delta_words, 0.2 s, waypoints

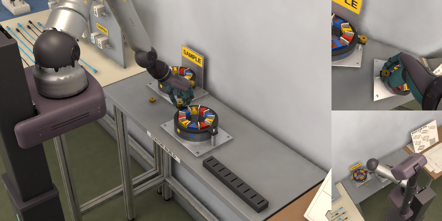R 30 871 1263, 0 100 0, 99 0 14, 15, tips 14 31 124, 24 61 125, 4 61 125, -10 43 56, -22 42 51. Base. Camera 1806, -1 58 81, 100 2 0

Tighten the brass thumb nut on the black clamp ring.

R right 1 up 1 near 1 tipaway 0 open 6t500496500i500504500m499504500r500500500l501499501 B501500500
